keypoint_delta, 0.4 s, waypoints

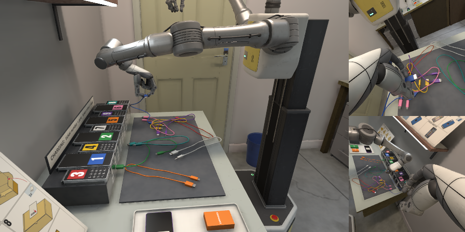R 23 -31 1286, 12 99 -12, -71 0 -70, 23, tips 15 31 134, 25 70 135, 6 71 135, -11 71 131. L -126 326 928, 8 99 -12, -94 4 -34, 2, tips 18 -37 122, 21 -63 123, 7 -48 67, -11 -46 60. Base. Camera 487, 0 41 91, 100 0 0

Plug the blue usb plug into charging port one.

R500500500503500503497500497t500500500i500500500m500500500 L530385499484495481478496461t502477490i502522488m500500500r500501502 B500500500
